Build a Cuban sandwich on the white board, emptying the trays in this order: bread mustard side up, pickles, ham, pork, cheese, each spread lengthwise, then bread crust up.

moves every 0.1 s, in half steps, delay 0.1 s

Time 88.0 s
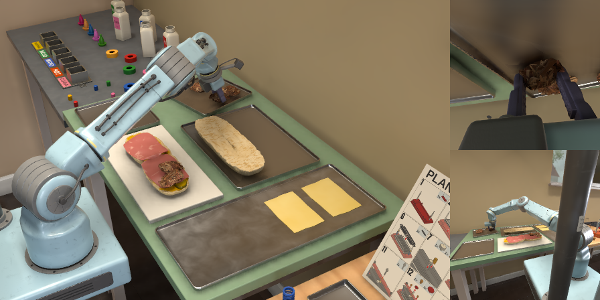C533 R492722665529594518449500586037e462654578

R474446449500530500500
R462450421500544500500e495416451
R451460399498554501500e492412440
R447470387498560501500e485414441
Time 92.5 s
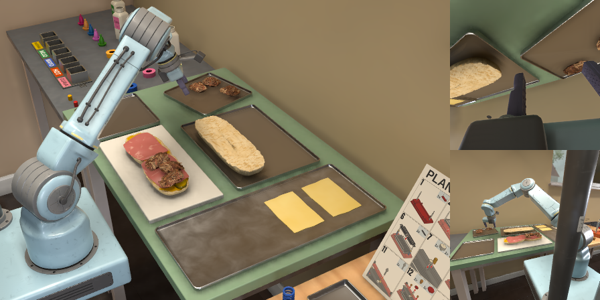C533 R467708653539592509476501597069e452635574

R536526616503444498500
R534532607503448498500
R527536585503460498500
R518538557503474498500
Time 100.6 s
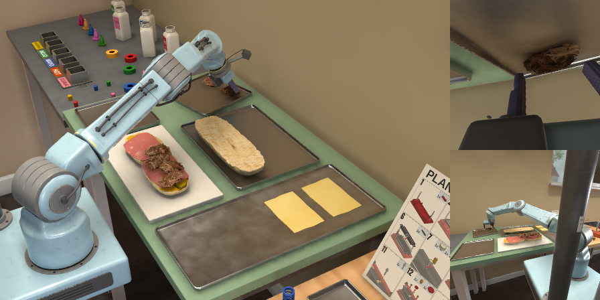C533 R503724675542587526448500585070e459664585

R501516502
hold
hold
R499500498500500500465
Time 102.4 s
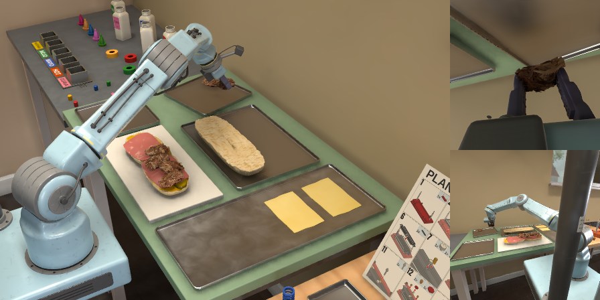C533 R493713663548587515471500596036e457644577

R421478399498560501500
R417484398498560501500e470430470
R417488398498560501500e474442469
R418492396498560501500e475448471
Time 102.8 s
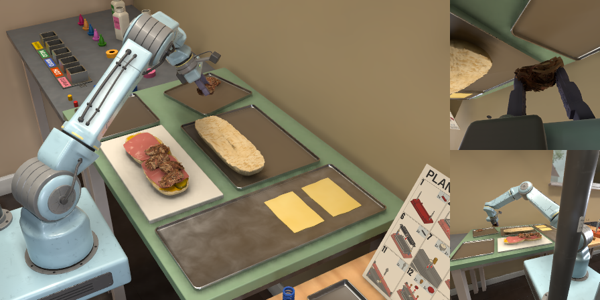C533 R477708641549587494514500599035e450628570

R418494396498560501500e475452471
R420496398498560501500e478458471
R417500395498562501500e483462471
R417502398498560501500e489466468
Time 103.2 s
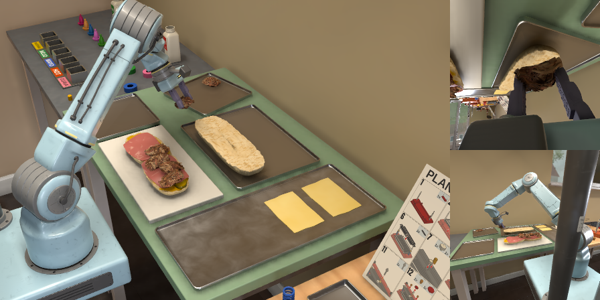C533 R460707619542587473555499584035e446618563

R417504398498560501500e492470466
R417508398498560501500e495474466
R421512399498558501500
R434520417498542501500
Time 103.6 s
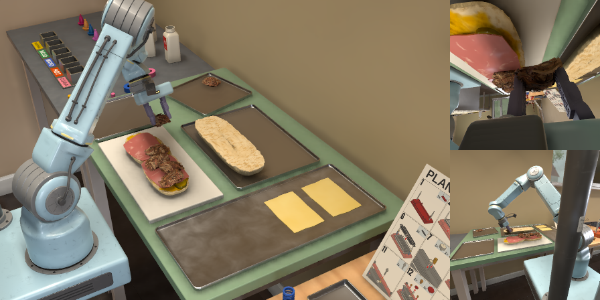C533 R442708597527587458585499553035e444612555

R449526440498522501500
R470532467
R487532487500502503527
R495522496
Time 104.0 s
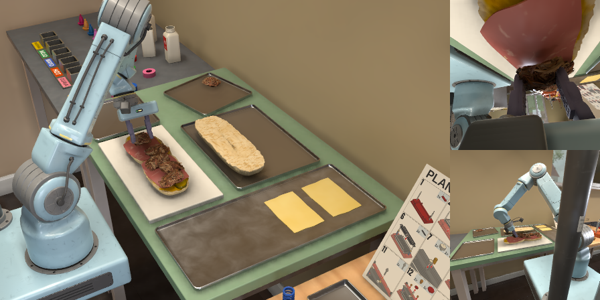C533 R434714585520587454592500540035e445612555

R490508497
R486500495
R489500496
R493500498
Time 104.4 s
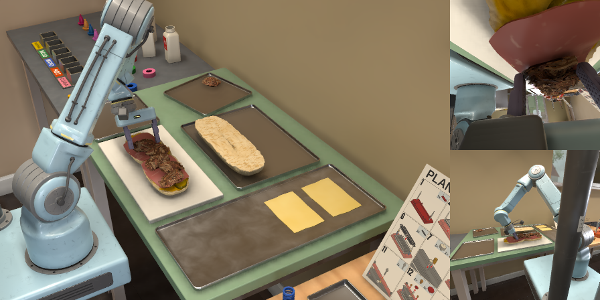C533 R432716585519587454592500539062e445613556

hold
hold
hold
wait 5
R500484500
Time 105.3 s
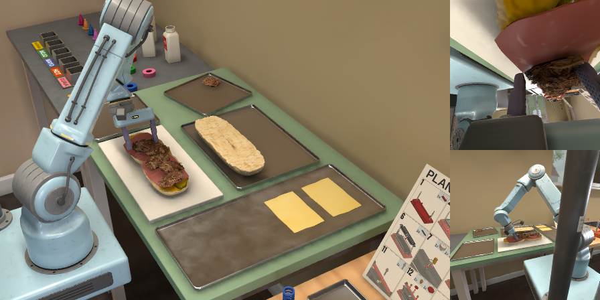C533 R431716584519587454592500539062e444613556

R502466506500498500507
R516462531499488498500e492492496
R533470560497474500500
R548478589496458498500
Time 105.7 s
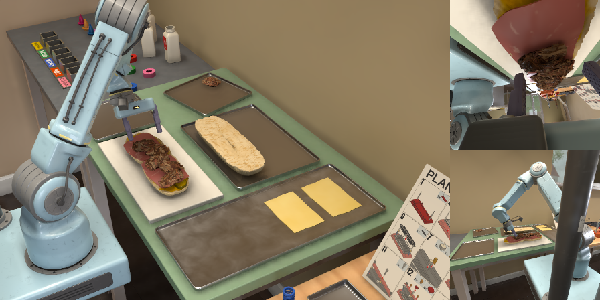C533 R435709591524586455588500548069e443611556

R553484603498448497500
R558492609496444495500
R561494609496442495500
R559496611498442494500
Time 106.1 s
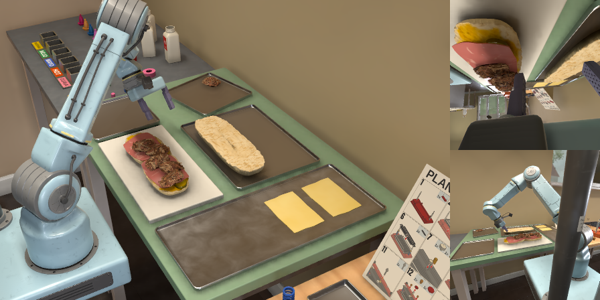C533 R446706614542584466562501578069e440617565

R561500612498442494500e502538542
R561502612498442494500e508542540
R561504612499442496500
R559504611501442494500
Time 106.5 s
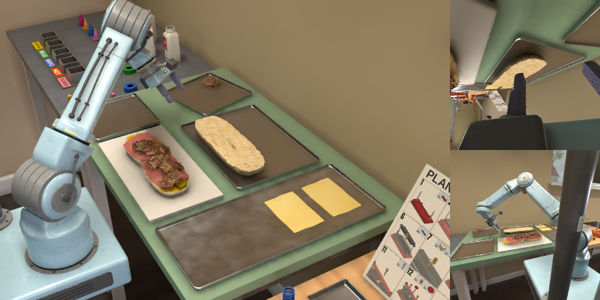C533 R459706638555582486524501597069e441625574

R561508612502442493500
R561510612502440493500
R561512612502440493500e526560528
R559514611504442495500e531568527
